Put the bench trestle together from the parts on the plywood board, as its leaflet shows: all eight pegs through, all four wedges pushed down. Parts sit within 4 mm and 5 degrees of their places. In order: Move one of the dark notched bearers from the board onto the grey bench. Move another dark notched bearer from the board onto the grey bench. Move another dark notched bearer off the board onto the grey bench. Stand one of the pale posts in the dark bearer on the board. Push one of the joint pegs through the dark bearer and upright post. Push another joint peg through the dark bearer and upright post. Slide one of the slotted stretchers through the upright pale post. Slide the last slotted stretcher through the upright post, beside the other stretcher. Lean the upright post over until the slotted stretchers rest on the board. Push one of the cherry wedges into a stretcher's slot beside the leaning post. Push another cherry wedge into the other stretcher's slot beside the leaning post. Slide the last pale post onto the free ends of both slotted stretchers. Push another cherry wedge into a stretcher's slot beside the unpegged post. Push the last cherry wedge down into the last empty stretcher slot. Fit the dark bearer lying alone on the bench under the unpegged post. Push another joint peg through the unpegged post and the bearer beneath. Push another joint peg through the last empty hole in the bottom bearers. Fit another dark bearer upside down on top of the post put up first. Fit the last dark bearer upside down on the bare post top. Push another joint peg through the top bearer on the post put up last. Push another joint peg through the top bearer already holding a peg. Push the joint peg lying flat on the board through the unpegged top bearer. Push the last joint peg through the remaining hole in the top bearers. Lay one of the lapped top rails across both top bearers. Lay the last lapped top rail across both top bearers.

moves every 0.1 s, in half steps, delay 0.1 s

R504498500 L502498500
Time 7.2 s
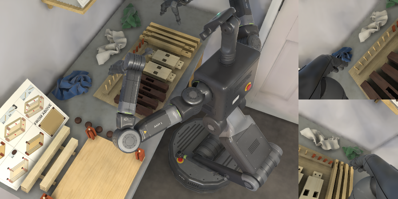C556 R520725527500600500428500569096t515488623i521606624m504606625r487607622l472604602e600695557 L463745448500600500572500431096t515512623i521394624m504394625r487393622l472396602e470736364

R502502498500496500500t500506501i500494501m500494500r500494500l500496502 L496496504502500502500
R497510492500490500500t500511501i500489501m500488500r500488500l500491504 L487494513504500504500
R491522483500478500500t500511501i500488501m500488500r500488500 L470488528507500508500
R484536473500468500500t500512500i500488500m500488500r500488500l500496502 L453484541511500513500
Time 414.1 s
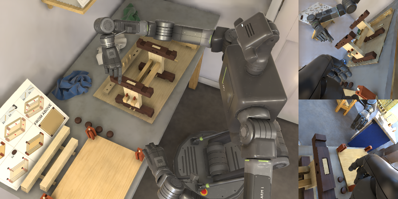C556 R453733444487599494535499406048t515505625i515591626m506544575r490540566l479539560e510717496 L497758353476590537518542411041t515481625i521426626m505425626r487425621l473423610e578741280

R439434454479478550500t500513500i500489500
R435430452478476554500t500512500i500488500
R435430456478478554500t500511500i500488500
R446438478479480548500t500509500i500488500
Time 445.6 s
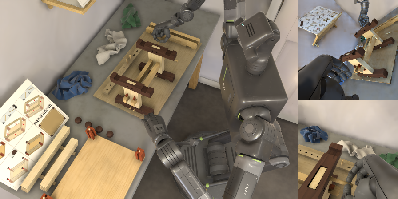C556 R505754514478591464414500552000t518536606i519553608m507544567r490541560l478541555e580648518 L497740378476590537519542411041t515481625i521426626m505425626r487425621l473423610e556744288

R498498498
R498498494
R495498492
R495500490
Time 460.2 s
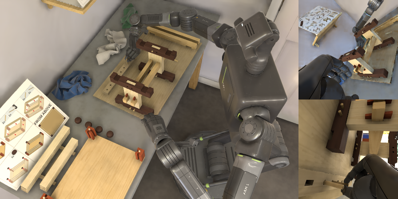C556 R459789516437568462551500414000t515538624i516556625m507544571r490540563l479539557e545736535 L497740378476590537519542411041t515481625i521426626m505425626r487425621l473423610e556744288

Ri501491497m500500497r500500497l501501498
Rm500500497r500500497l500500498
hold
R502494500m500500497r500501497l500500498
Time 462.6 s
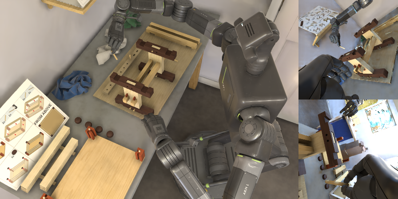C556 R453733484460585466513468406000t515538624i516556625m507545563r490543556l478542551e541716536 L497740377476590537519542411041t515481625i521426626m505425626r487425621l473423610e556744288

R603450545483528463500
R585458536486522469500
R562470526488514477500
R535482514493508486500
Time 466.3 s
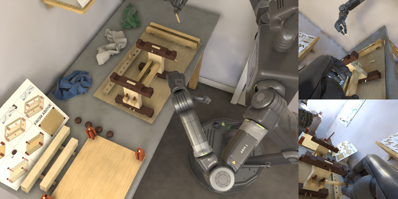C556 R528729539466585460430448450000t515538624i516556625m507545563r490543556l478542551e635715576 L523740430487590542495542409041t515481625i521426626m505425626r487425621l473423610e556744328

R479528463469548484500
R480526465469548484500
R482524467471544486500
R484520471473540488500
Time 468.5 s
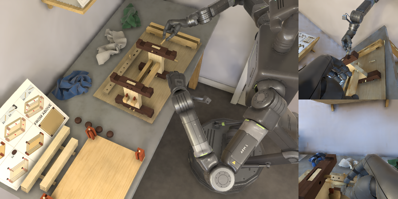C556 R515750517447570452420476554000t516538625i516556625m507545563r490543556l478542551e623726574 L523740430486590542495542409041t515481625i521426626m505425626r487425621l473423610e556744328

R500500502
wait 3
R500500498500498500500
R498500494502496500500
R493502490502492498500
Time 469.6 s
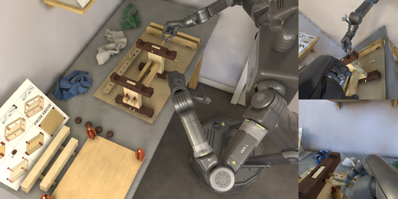C556 R513751515451572450416476548000t516538625i516556625m507545563r490543556l478542551e621727574 L523740430487590542495542409041t515481625i521426626m505425626r487425621l473423610e556744328

hold
R502498500500500500500
hold
hold
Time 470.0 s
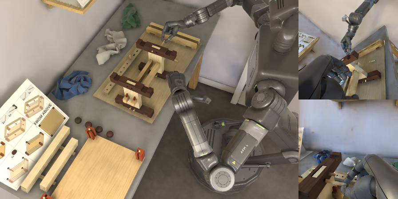C556 R513751515451572450415476547000t516538625i516556625m507545563r490543556l478542551e621727574 L523740430486590542495542409041t515481625i521426626m505425626r487425621l473423610e556744328

Rt500508497i501491497
hold
hold
R500498498
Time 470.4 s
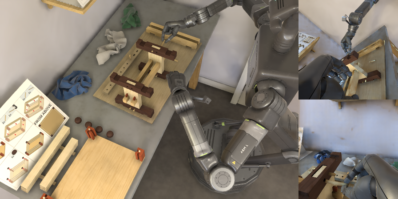C556 R513751514451572450415476548000t515538624i516556625m507545563r490543556l478542551e621727574 L523740430487590542495542409041t515481625i521426626m505425626r487425621l473423610e556744328

hold
R500498496
R498498496
hold
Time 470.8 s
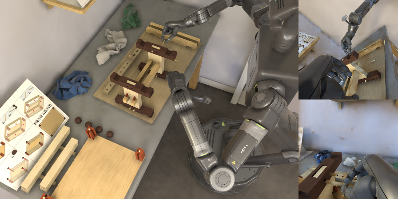C556 R513751514451572450415476547000t515538624i516556625m507545563r490543556l478542551e620727573 L523740430487590542495542409041t515481625i521426626m505425626r487425621l473423610e556744328

R498498496
R500498496
R500498496
R500498496
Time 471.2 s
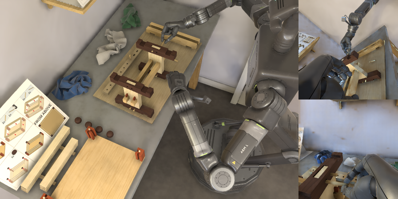C556 R512751513451572450415476548000t515538624i516556625m507545563r490543556l478542551e620727573 L523740430487590542495542409041t515481625i521426626m505425626r487425621l473423610e556744328

R500498496
R500498496
R500498496
hold
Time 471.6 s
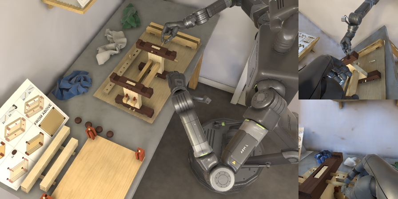C556 R512751513451572450415476548000t515538624i516556625m507545563r490543556l478542551e619727573 L523740430487590542495542409041t515481625i521426626m505425626r487425621l473423610e556744328

hold
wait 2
R502500502
R502500504
R505498508
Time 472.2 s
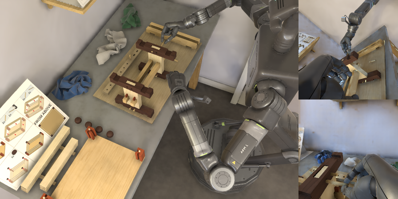C556 R512751513451572450415476547000t515538624i516556625m507545563r490543556l478542551e620727573 L523740430487590542495542409041t515481625i521426626m505425626r487425621l473423610e556744328

hold
R504498506
hold
hold
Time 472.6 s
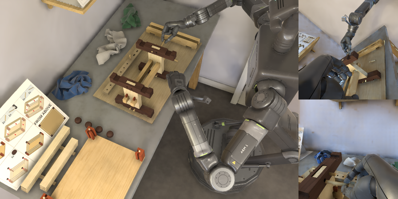C556 R513751514451572450415476548000t515538624i516556625m507545563r490543556l478542551e621727573 L523740430487590542495542409041t515481625i521426626m505425626r487425621l473423610e556744328

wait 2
R500498498500502500500
hold
R498498496498504502500
R498498496498504502500
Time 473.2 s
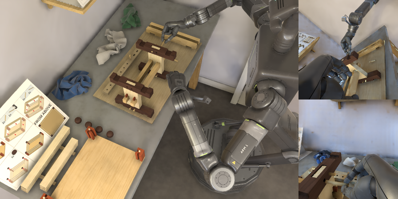C556 R513751514451572450416476548000t515538624i516556625m507545563r490543556l478542551e620727573 L523740430487590542495542409041t515481625i521426626m505425626r487425621l473423610e556744328

R498498494
R500496494
hold
R500498496
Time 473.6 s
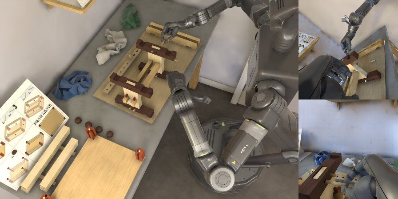C556 R512751513449571450417476550000t515538624i516556625m507545563r490543556l478542551e619728573 L523740430487590542495542409041t515481625i521426626m505425626r487425621l473423610e556744328

R498498496
R498498496
R498498496
hold
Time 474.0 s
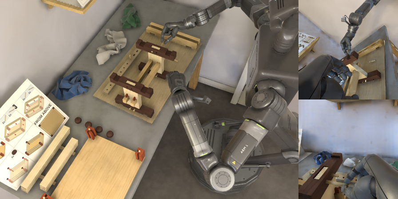C556 R512751512449571451417476550000t515538624i516556625m507545563r490543556l478542551e618728573 L523740430487590542495542409041t515481625i521426626m505425626r487425621l473423610e556744328

R500498496
hold
hold
hold
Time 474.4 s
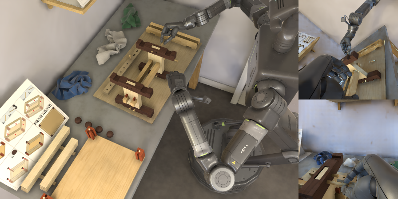C556 R512751512449571451417475550000t515538624i516556625m507545563r490543556l478542551e618729573 L523740430487590542495542409041t515481625i521426626m505425626r487425621l473423610e556744328

R500498498
R500498496
R497498492
R495498490
R495500490
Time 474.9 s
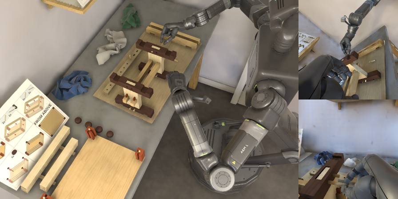C556 R511751510449571450417475550000t515538624i516556625m507545563r490543556l478542551e617729572 L523740430487590542495542409041t515481625i521426626m505425626r487425621l473423610e556744328

R495500490502502500500
R497500490
R497498488e486496497
R495498490
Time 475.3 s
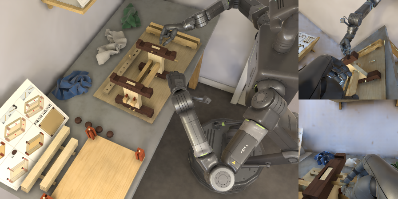C556 R510751509449571451417475550000t515538624i516556625m507545563r490543556l478542551e614730572 L523740430487590542495542409041t515481625i521426626m505425626r487425621l473423610e556744328

R495498490
R495498490
R495498488
R495498488
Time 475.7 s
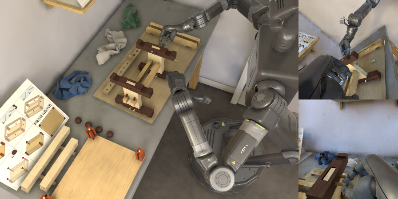C556 R509751507449571452417475550000t515538624i516556625m507545563r490543556l478542551e612730571 L523740430487590542495542409041t515481625i521426626m505425626r487425621l473423610e556744328

R495498490
R495498490
R495498490
R497498490
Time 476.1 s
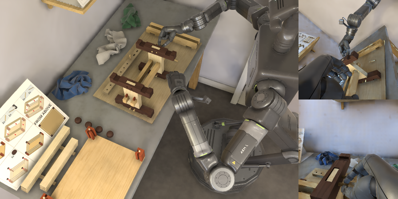C556 R508751505449571451417475550000t515538624i516556625m507545563r490543556l478542551e610731570 L523740430487590542495542409041t515481625i521426626m505425626r487425621l473423610e556744328

R497498492
R498498494
hold
hold
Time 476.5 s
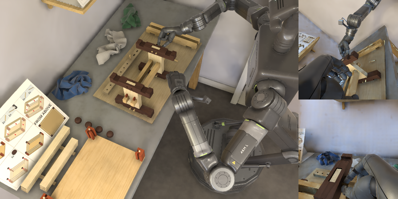C556 R507751503449571451417475550000t515538624i516556625m507545563r490543556l478542551e608731570 L523740430487590542495542409041t515481625i521426626m505425626r487425621l473423610e556744328

R502498500
hold
Rt501506499i501493498
Rt500502499i500498499
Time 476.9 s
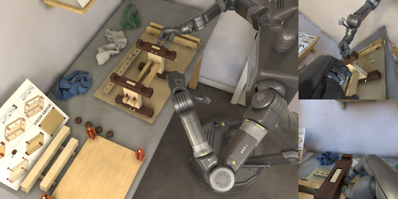C556 R507751503449571452417475550000t515537624i516556625m507545562r490543556l478542551e608731570 L523740430487590542495542409041t515481625i521426626m505425626r487425621l473423610e556744328

Rt500499500i500501500
Rt500499500i500501500
Rt500498500i500502500
Rt500498500i499502500
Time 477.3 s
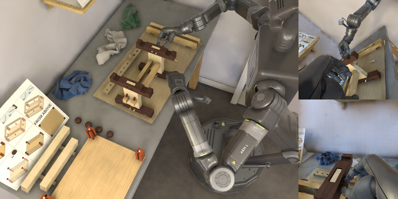C556 R507751503449571452417475550001t515536624i516557626m507545562r490543556l478542551e608731570 L523740430487590542495542409041t515481625i521426626m505425626r487425621l473423610e556744328

Rt500497500i499503500
Ri500502500
hold
hold
hold
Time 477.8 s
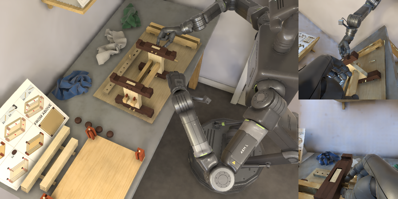C556 R507751503449571452417475550005t514533624i516560626m507545562r490543556l478542551e608731570 L523740430487590542495542409041t515481625i521426626m505425626r487425621l473423610e556744328

hold
R502498502
R505498508
R509498513500500498500m500500502r500499502l500499501
R511498521m500499505r500498504l501498503
R512496523498500496500i500501500m500497506r500497505l501498505
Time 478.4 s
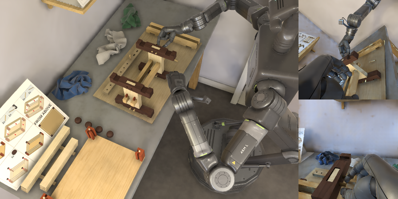C556 R508751506450572452417476550005t514533624i516560626m507544565r490542558l478540552e611730571 L523740430487590542495542409041t515481625i521426626m505425626r487425621l473423610e556744328

R503498522493500486500m500499506r500499506l500500504
R493498517489500479500m500501504l500500502
R487498511486500473500m499501504r500500504l500500502
R486498505486502475500r500500502
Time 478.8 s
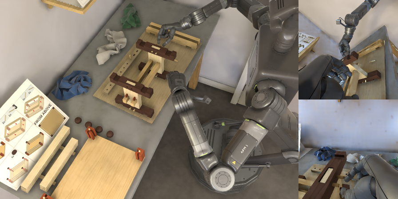C556 R508751509458574447415489552005t515533624i516561626m507544571r490541564l478540557e611727571 L523740430486590542495542409041t515481625i521426626m505425626r487425621l473423610e556744328

R488498499491502481500m500500502r500500502l500500502
R491498491495500490500m500500502
R493498486
R495498490l501500501
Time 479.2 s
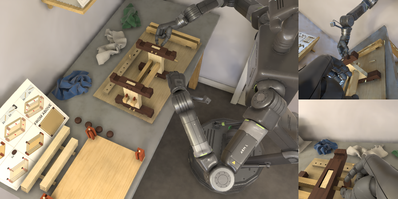C556 R506751508465575444415499552005t515533624i516561626m506543574r490541566l478540559e607726570 L523740430487590542495542409041t515481625i521426626m505425626r487425621l473423610e556744328

R500498498500500500500
R507498508
R511498517
R511498519
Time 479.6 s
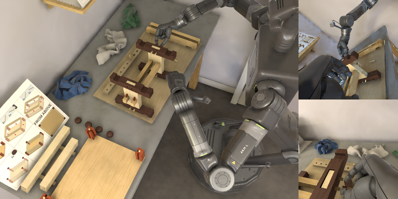C556 R506751509465575444415500552005t515533624i516561626m506543574r490541566l479540559e608726570 L523740430487590542495542409041t515481625i521426626m505425626r487425621l473423610e556744328

hold
R504498504
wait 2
Rt500499500i499502500
Rt500490502i498513502
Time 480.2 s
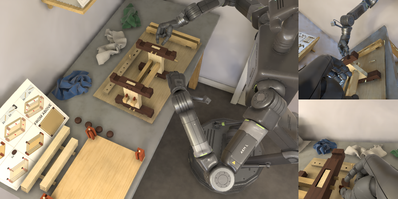C556 R507751510465575443415500552005t514533624i516561626m506543574r490541566l479540559e609726571 L523740430487590542495542409041t515481625i521426626m505425626r487425621l473423610e556744328

Rt500474502i498529502
Rt501464500i499536499
Rt501468497i501530496
Rt500479496
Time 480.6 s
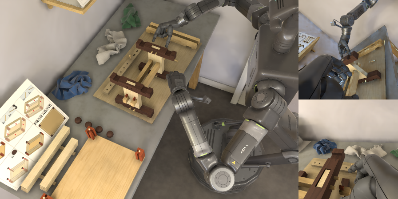C556 R507751510465575444415500552059t515497626i514599626m506544574r490541566l479540559e609726571 L523740430487590542495542409041t515481625i521426626m505425626r487425621l473423610e556744328

hold
Rt500496499
hold
R502502502500496500500t500505501i500494501
R504508504502490500500t500511501i500489501
